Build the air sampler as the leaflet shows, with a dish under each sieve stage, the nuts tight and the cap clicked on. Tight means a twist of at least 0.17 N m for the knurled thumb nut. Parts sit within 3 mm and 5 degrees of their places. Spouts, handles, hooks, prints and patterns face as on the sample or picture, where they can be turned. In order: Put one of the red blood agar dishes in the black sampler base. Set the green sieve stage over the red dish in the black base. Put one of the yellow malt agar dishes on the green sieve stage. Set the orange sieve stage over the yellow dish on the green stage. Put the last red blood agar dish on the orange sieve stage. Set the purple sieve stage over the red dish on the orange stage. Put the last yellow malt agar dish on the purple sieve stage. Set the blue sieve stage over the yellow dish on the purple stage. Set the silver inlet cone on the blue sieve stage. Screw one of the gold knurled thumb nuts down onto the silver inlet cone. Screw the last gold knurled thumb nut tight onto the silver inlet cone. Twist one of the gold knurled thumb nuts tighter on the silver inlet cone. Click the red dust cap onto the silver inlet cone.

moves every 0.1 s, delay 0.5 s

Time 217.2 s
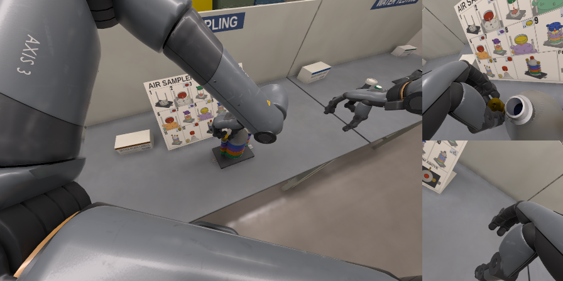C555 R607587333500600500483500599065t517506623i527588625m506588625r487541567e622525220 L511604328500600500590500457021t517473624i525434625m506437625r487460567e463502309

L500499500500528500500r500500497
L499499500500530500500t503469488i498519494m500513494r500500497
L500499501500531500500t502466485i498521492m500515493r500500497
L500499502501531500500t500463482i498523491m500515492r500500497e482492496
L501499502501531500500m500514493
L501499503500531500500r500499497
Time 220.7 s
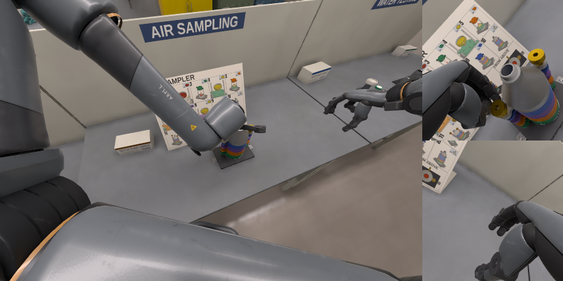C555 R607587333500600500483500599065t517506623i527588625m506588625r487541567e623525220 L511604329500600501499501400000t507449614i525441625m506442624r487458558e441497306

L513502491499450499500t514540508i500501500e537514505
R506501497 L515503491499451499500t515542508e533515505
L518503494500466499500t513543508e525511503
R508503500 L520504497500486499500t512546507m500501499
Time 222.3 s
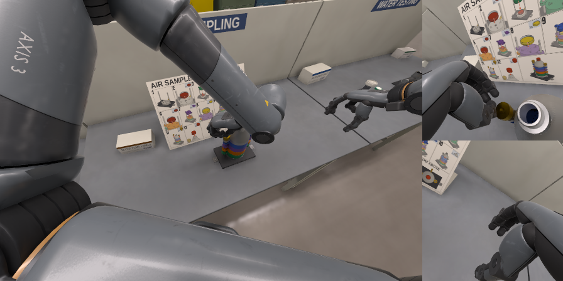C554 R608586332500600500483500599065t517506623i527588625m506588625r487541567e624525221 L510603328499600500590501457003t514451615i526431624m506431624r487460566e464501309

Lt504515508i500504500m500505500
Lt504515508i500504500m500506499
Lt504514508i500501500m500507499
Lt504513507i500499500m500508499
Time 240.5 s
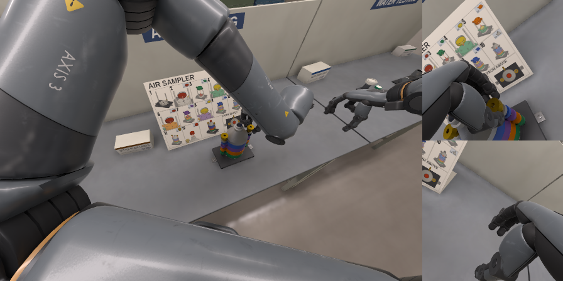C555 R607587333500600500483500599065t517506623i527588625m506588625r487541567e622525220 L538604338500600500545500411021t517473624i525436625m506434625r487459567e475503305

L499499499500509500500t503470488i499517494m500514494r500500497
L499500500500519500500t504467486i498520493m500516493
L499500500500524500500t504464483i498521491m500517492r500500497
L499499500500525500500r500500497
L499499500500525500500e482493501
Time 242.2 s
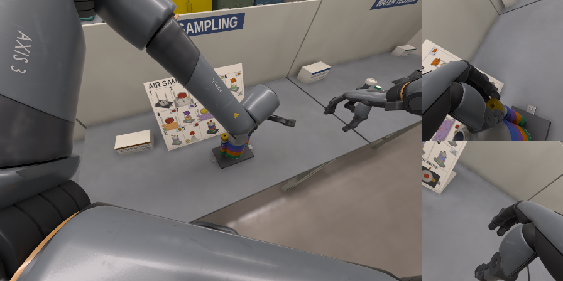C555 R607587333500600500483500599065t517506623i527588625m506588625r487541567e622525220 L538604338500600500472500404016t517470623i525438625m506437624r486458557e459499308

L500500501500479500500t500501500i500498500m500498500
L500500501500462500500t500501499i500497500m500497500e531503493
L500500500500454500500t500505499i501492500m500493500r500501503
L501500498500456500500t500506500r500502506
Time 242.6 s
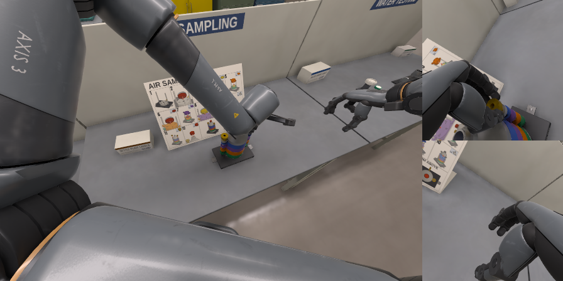C555 R607587333500600500483500599065t517506623i527588625m506588625r487541567e622525221 L538604338500600500473500404017t517471623i525438625m506437624r486458557e459499308

L501500498500472501500r500502507
L499500499500489501500t500501501r500501506
L498500500r500500504
Lr500500503
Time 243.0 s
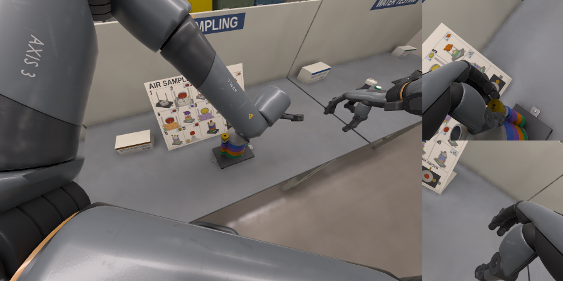C555 R607587333500600500483500599065t517506623i527588625m506588625r487541567e623525220 L538604339500600499504499400024t517475623i525435625m506434624r486458557e467500307

hold
hold
Lt500497500i500503500m500501501
Lt500494500i499505500m500504501
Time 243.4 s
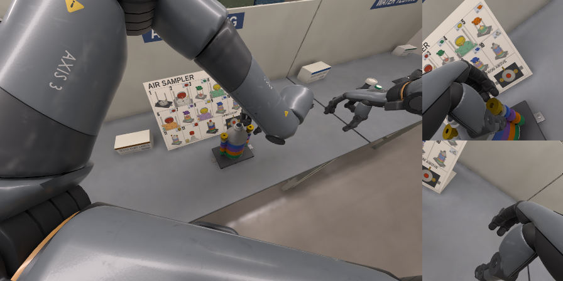C555 R607587333500600500483500599065t517506623i527588625m506588625r487541567e622525220 L538604338500600500545500411036t517480623i526428625m506428624r487460564e474503306

Li499505500m500505500
Lt500495500i499506500m500506500
Lt500495500i499506500m500506500
Lt500500499i499506500m500505500
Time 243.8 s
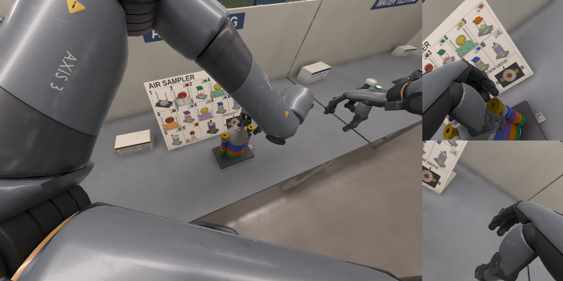C555 R607587333500600500483500599065t517506623i527588625m506588625r487541567e622525220 L538604338500600500545500411034t517479624i526428625m506428624r487460567e475503306

Lt500501500i500501500m500506500
Lt501486496i499507497m500506497r500500499
Lt503471490i499514495m500512494r500500497
Lt504464485i499517493m500514492
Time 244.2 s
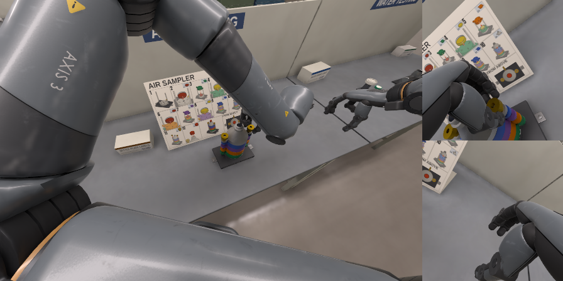C555 R607587333500600500483500599065t517506623i527588625m506588625r487541567e622525220 L538604338500600500545500411024t517473624i525434625m506433625r487460567e475503306

L500499499500501500500m500515493r500500497e501497498
L500499500500510500500t504464484i498519493m500517492r500500497e495494498
L500499500500520500500t504463483i498520492m500518491r500500497
L499499500500524499500r500500497
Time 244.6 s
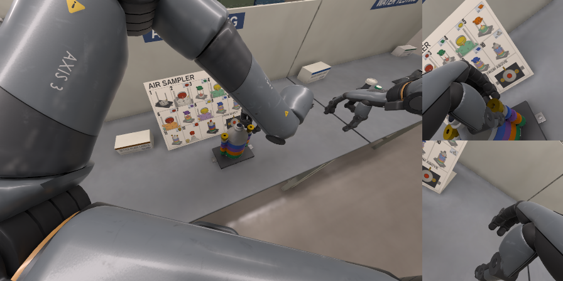C555 R607587333500600500483500599065t517506623i527588625m506588625r487541567e622525220 L538604338500600500545500411020t517473624i525437625m506437625r487460566e475503306

L499499500500525500500r500500497
L500499500500525500500e482493502
L499499501500525500500r500499498
L499499501500525500500
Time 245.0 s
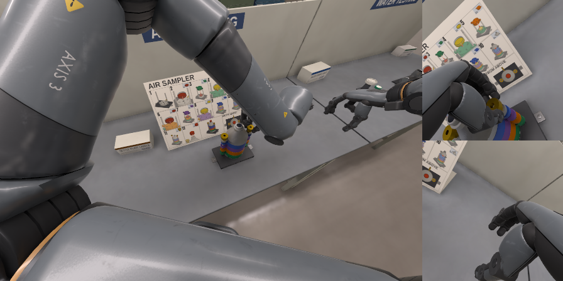C555 R607587333500600500483500599065t517506623i527588625m506588625r487541567e622525220 L538604338499600500540500408016t518470623i525437624m506437624r487460563e474502305

L500499501500523500500
L499499501500515500500r500499499
L499499501500506499500
hold
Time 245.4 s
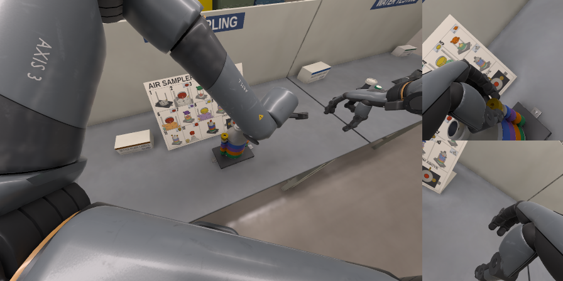C555 R607587333500600500483500599065t517506623i527588625m506588625r487541567e622525220 L538604338500600500504500400016t518470623i525438624m506437624r487460559e467500306

hold
hold
L500499502501499500500t501477491i499512496m500511495
L500499502501498500500t500496499i500502499m500502499e504497497
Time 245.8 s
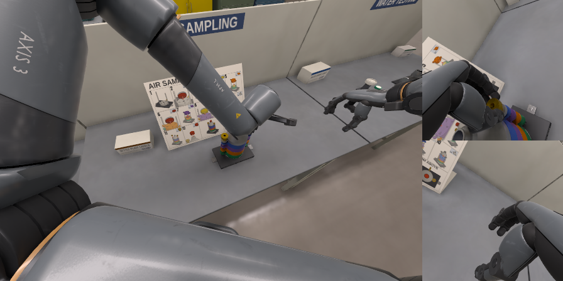C555 R607587333500600500483500599065t517506623i527588625m506588625r487541567e622525220 L538604338500600500473499404016t518470623i525438624m506437624r487459558e459499308

L500499502500498500500t500501500i500499500m500499500
L500499501500495500500t500501500i500498500m500498500
L500499501500479500500t500500499i500498500m500498500
L500500501500462500500t500500499i500497500m500497500e531504494
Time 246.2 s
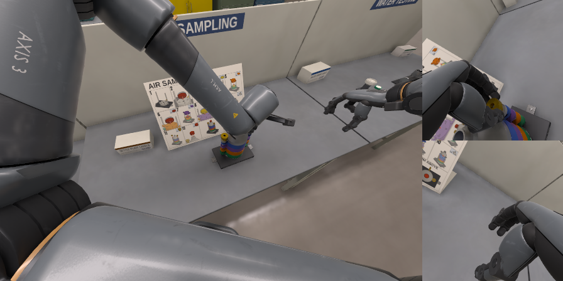C555 R607587333500600500483500599065t517506623i527588625m506588625r487541567e622525221 L538604338500600500472500404016t518470623i525438624m506437624r487458557e458500309

L501500500500454500500t500505499i501493500m500493500r500501503
L501500498500455500500t500506500i501493500r500501505e534511494
L500501498499471500500r500501505
Lt500501500r500501506
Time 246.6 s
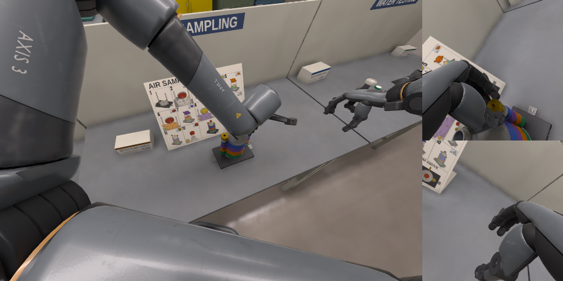C555 R607587333500600500483500599065t517506623i527588625m506588625r487541567e622525220 L538604338500600500481500402022t517474624i525436624m506435624r487458557e460499308

Lt500499500
Lr500500504
L500500499r500500502
hold
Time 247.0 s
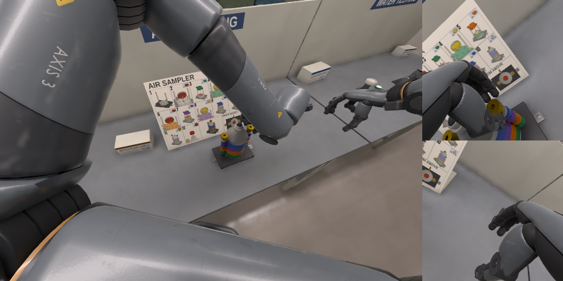C555 R607587333500600500483500599065t517506623i527588625m506588625r487541567e622525221 L538604338501600500542500409033t517479623i526430624m506429624r487459561e473502306

hold
hold
hold
Lt500498500i500502500m500503500
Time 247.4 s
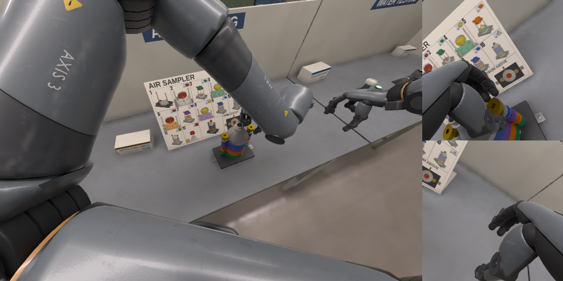C555 R607586333500600500483500599065t517506623i527588625m506588625r487541567e623525220 L538604338501600500545499411034t517479623i526428624m506428624r487460566e475503305

Lt500496500i500504500m500505500
hold
Lt500497500i500504500m500505500
Lt500497500i500504500m500505500
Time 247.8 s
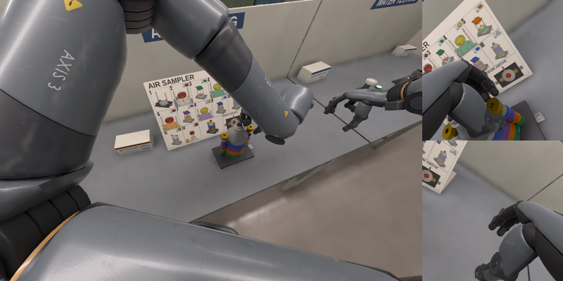C555 R607587333500600500483500599065t517506623i527588625m506588625r487541567e622525220 L538604338500600500545500411034t517479623i526428624m506428624r487460567e475503305

Li500504500m500505500
Lt500497500i500504500m500499500
Lt500497500i500504500
L501500499t500495499i500502499m500504498
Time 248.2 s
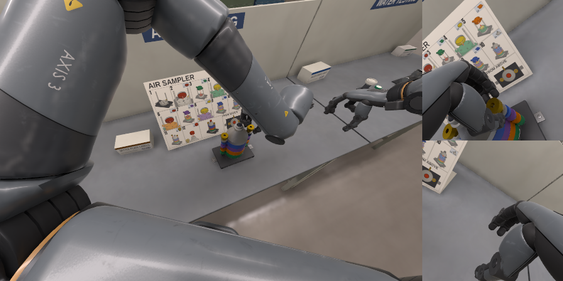C555 R607586333500600500483500599065t517506623i527588625m506588625r487541567e622525220 L538604338500600500545500411027t517475623i525432624m506433624r487460567e475503305

Lt501481495i499509497m500512496r500500497
L500500499500502500500t502479493i499511496m500513495
L500500499500510500500t502477492i499512496m500513495r500500497
L500499499501519501500t502476491i499513495m500514494r500500497
L500499500501524500500t502473489i499515494m500515493r500500497
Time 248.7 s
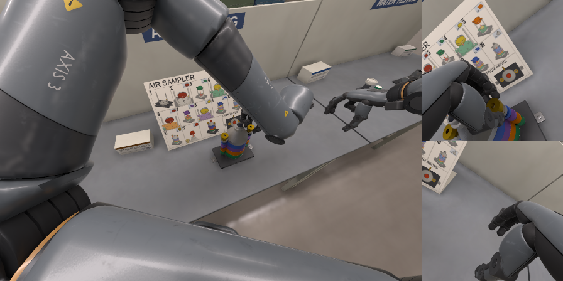C555 R607586333500600500483500599065t517506623i527588625m506588625r487541567e622525220 L538604338500600500545499411022t517473623i525436625m506434625r487460567e475503305

L500499500500525500500t502470487i499517494m500517493r500500497e482492502
L500499500500525500500t503466484i499518493m500518491r500500497
L500499501500525500500
L500499501500525500500r500499497e479496503
